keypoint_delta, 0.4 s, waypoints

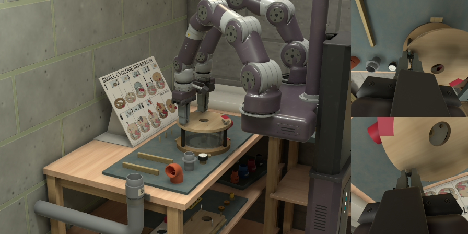R 112 736 2173, 0 100 0, -70 0 -72, 12. L 33 736 2028, 1 100 0, 61 0 79, 12. Base. Camera 876, 0 34 94, 100 0 0

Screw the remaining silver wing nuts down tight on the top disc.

R500499500496501482502501518 L500499501498501481500501518 B501500500
